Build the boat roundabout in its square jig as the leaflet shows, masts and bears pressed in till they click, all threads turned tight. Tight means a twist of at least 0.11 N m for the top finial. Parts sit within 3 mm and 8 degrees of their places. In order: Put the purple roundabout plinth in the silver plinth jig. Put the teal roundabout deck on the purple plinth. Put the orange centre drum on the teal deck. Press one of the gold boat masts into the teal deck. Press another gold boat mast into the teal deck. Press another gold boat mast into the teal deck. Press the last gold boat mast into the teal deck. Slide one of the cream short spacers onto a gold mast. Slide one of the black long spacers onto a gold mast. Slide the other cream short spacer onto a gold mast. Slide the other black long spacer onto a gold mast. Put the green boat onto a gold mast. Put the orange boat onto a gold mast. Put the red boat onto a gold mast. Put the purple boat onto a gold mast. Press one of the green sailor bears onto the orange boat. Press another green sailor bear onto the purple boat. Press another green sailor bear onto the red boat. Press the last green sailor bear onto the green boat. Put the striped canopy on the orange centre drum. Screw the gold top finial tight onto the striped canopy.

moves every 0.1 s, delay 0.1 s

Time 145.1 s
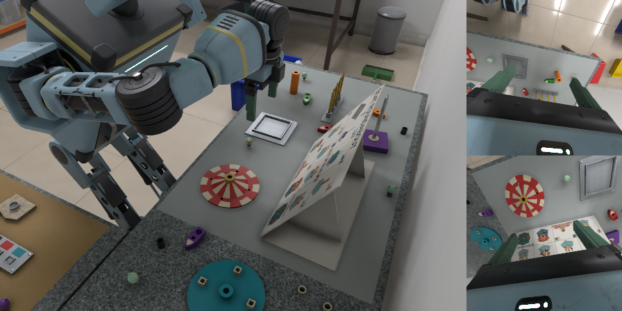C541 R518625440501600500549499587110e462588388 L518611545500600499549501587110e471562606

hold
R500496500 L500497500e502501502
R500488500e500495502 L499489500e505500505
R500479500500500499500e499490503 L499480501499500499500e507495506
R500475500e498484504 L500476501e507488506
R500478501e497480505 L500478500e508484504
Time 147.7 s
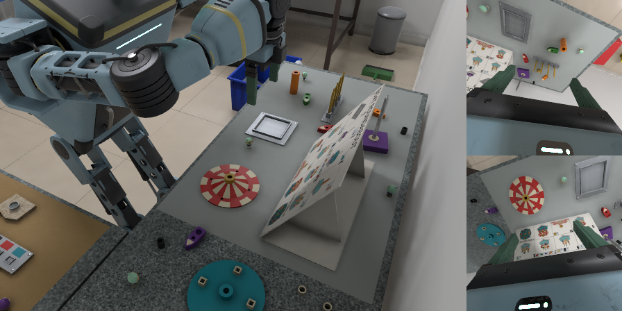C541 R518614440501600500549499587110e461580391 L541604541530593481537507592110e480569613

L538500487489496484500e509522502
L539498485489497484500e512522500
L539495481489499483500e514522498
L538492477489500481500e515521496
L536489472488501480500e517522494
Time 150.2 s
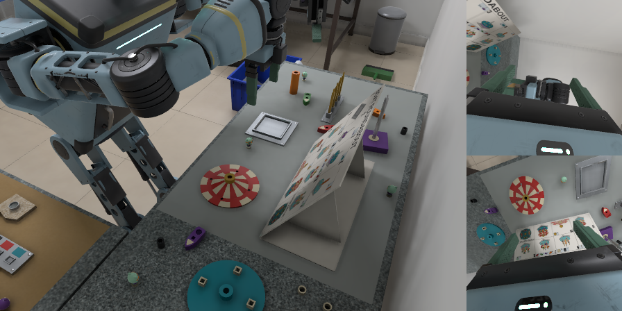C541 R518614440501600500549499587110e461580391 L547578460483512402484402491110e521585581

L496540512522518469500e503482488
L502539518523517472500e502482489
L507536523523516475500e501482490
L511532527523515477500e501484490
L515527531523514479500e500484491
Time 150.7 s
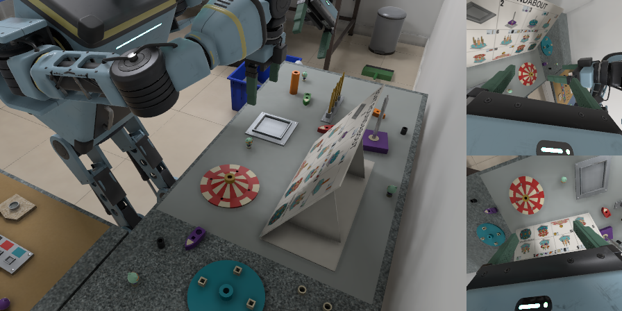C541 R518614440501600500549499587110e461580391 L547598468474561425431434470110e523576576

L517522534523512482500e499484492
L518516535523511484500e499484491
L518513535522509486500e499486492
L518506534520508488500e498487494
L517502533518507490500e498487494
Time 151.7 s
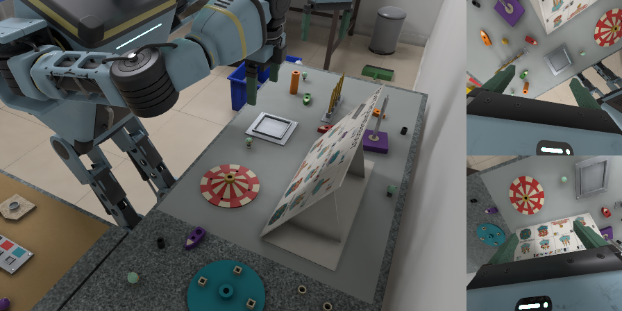C541 R518614440501600500549499587110e461580391 L564607502497599490404494471110e521563569

L506496513507501498500
L503497509505501498500
L501499504
hold
hold
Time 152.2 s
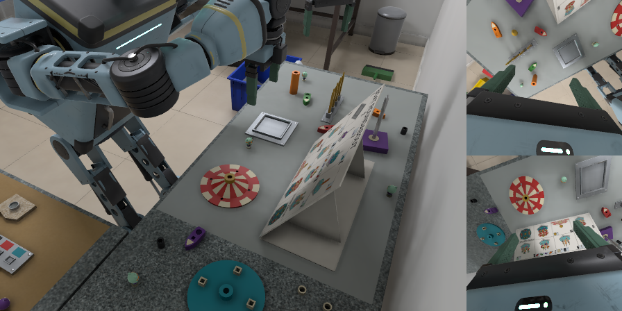C541 R518614440501600500549499587110e461580391 L566606507500600500404500473110e521561569

L500500500
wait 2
B502504500
B505510501
L502501501 B508516501
L503502502 B510522502
B512526502
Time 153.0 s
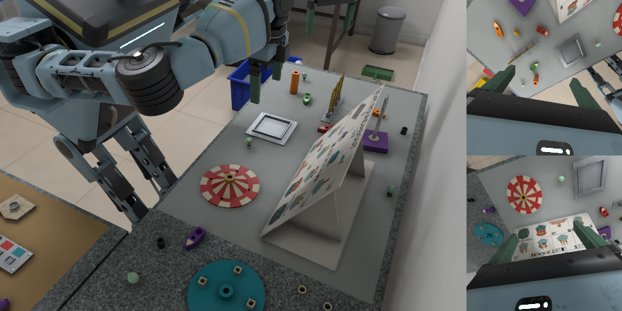C541 R521614442501600500549499587110e465580393 L569606509500600500404500473110e524561571

B514530502
B516533502
B517535503
B517536503
B517536503
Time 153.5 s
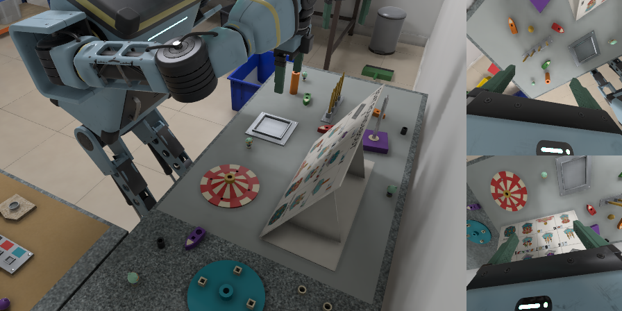C541 R537614454501600500548499588110e480580404 L584606522500600500404500472110e538561583

B516534503
B515531503
B514528502
B512524501
B509519501
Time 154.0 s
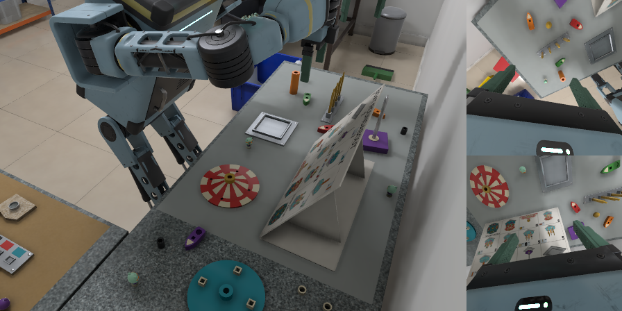C541 R553614467501600500547500588110e497580417 L600606535500600499404500471110e553561595

B506513501
B503507501
L498499499501500500500
hold
hold
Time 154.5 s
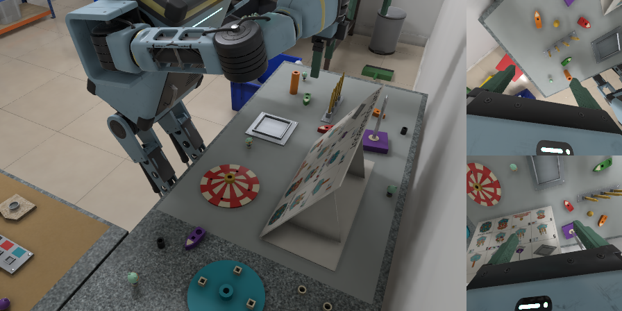C541 R559614471501600500547500588110e503580421 L606606540500600500404500471110e558561600

hold
hold
hold
hold
R495501493500502500500e495495492 L500503493500498500500
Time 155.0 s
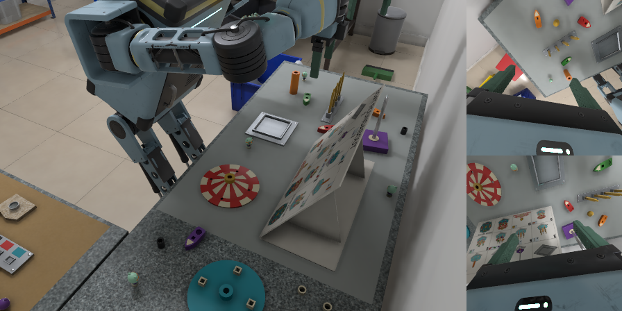C541 R559614471501600500547499588110e503580421 L605606540500600500404500471110e558561600

R490503486500504501500e489491483 L502507486500496500500
R484505475501510502500e482486474 L503512476500491500500
R478507467502515503500e477492467 L504515467500485500460
R474506460503520503500 L504518459500481499460
R471510456503523504500 L504523455500479499460
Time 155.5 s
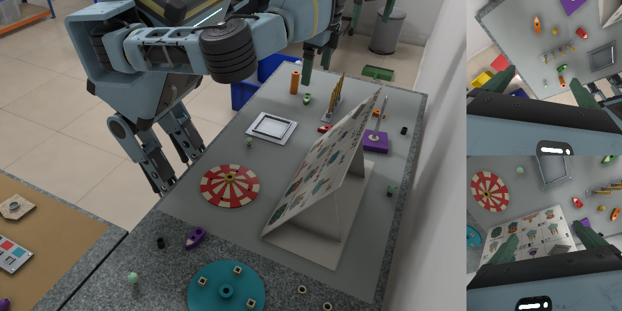C541 R552616462499600501558500581110e496576410 L607610530500600500409500458104e561561592

R470510455503523503500 L505523454500478500460
R469509456503523503500 L505522453500477500464
R469509456504524503500 L505523453499477499500
R470509456504524503500e456507469 L505523453499477499500
R471509456504523503500 L505522454500478499500
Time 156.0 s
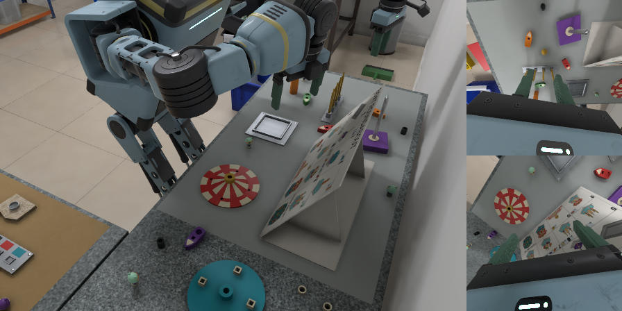C541 R536621438496599509587499549110e476581389 L609623505500600500434500425040e566564569

R471509456504523502500 L505522454500478499500
R471510455504524501500 L505522457500479499500
R471509455504524501500 L504519462500482500500
R471508456505523501500 L503513472500488500500
R472508457505523500500 L502508482499494499500
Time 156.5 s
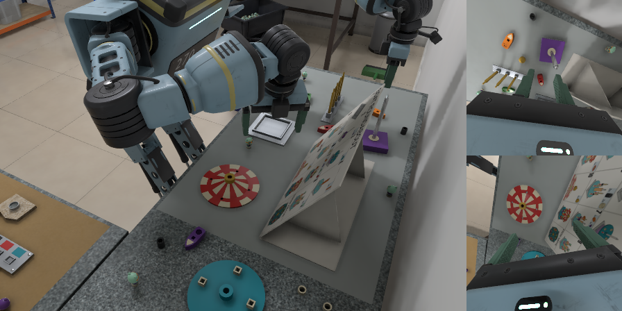C541 R521626413499598519600500506110e450586376 L612634482499600501468500405040e565574542

R474508459504521500500e453506494 L501504492
R477508463503518500500e461502498
R482506472502512500500 L501500500500500500500
R489503481501507500500
R494504490
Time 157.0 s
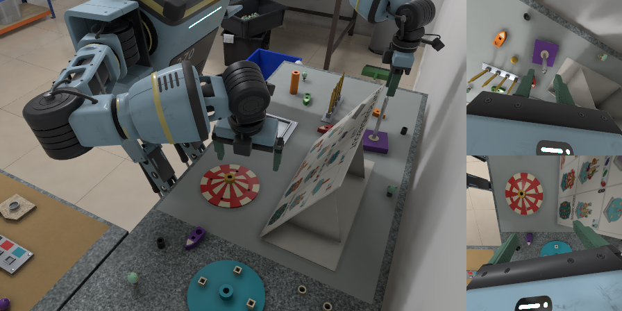C541 R508630393508597525596500471110e427589374 L613635477501600500473500404040e563576536

R499500497
hold
hold
L499508500
L499517499
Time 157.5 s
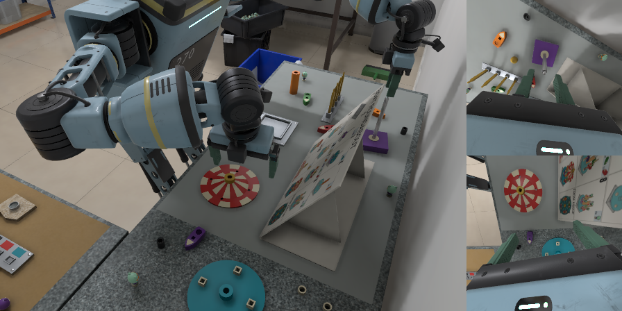C541 R506631390508596525595500469110e426590374 L613636477500600500473500404040e563577536

L499527500
L500531500
L500527500
L500517499
L500508500
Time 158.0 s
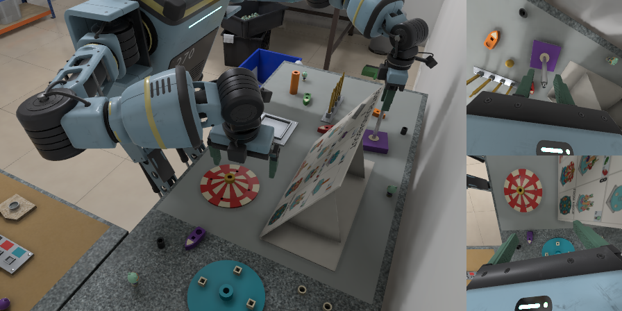C541 R506631390508597525595500469110e426590374 L612649477500600500473500404040e564583536

L500503500
hold
L500500500500500500460
hold
hold
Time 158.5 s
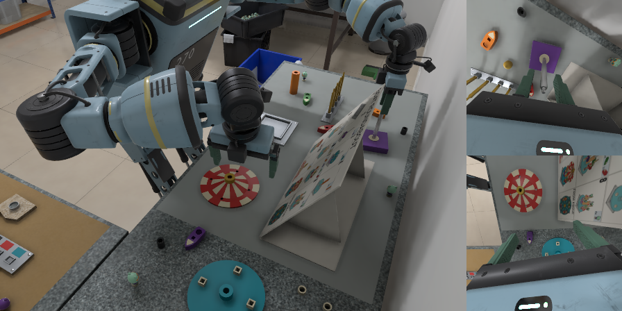C541 R506631390508597525595500469110e426590374 L612652477500600500473500404033e564584536

hold
hold
hold
L500499500
L500492500
L500483500
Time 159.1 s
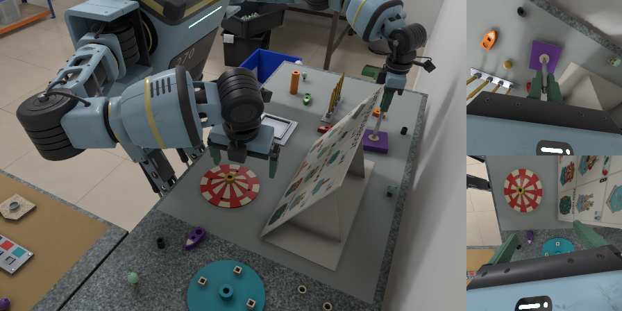C541 R506631390508597525595500469110e426590374 L612651477500600500473500404011e564584536

L500470499
L500459500
L499451500500501500500
L497447501500502500500
L491446502500503500500
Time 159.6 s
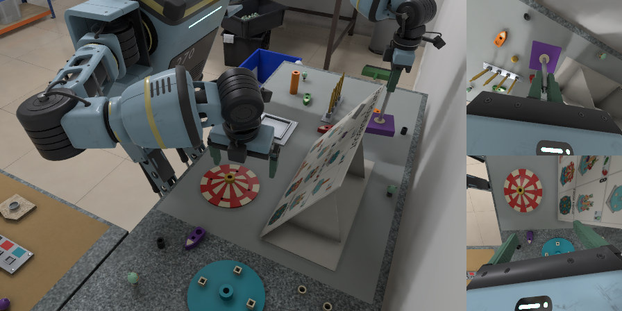C541 R506631390508597525595500469110e426590374 L612632477500600500472500404011e563576536

Re500499500 L484449505500503500500e494466513
L471459510500503500500e496462528
L461469514500503500500e497464538
L453482516500503500500e497470541
L450492517500503501500e496476540
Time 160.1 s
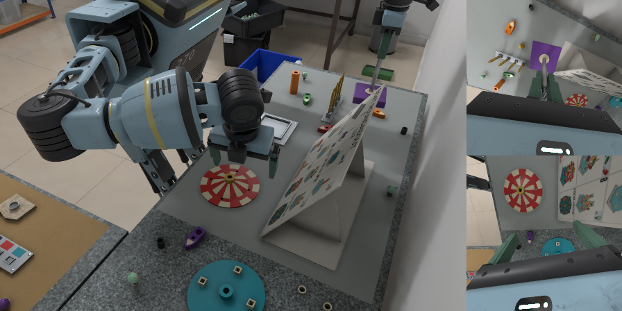C541 R506631390508597525595500469110e426590373 L598610481501600500467500406011e561558547

L448502518500503501500
L448505517500503501500
L447507517500503501500
L447508517500503501500
L448509517500503500500e500500520
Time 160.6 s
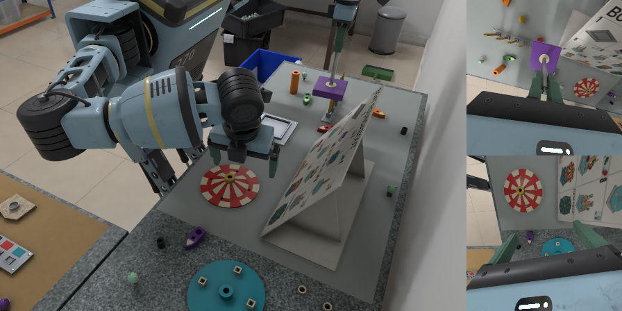C541 R506631390508596525595500469110e426590374 L570611491500600500462500408011e559549565

L449512517500503500500
L452518516500503501500
L454525514500503501500
L461535512500503501500
L469542510500503501500e505507493
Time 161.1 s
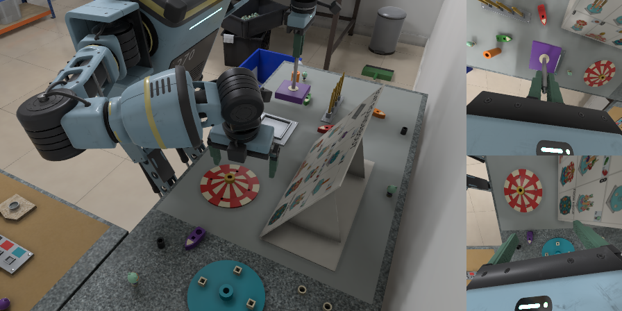C541 R506631390508597525595500469110e426590374 L544621500501600500456500410011e558548573

L479545507500503501500e507510489
L487543505e508513486
L493533502500501500500e507512488
L497521501e504508491
L499510500
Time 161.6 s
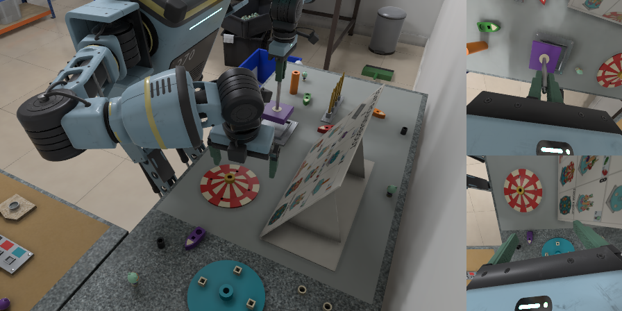C541 R506631390508597525595500469110e426590374 L536643502500600500453500412011e562554567

L500503500
hold
hold
hold
L497501494
L494503488
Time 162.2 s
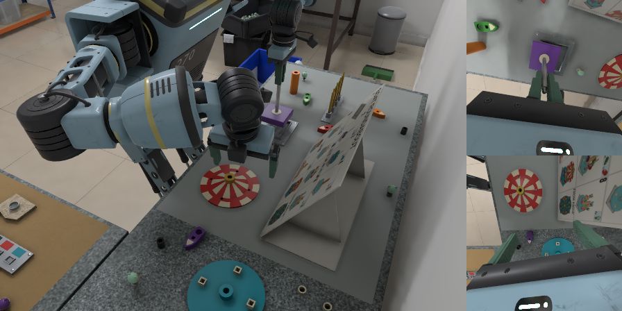C541 R506631390508597525595500469110e426590374 L536644502500600500453500412011e562555566

L492506486
L493508488500499500500
L496509493
L499509498
L500509500499500500500
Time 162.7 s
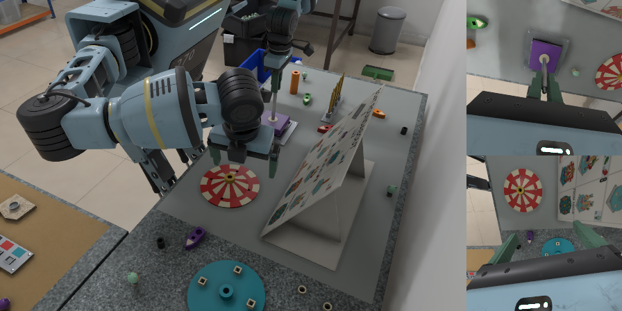C541 R506631390508597525595500469110e426590374 L533648497500600500454500411011e562557558

L500508500
hold
hold
hold
hold
R500501499 L500500501500500500513
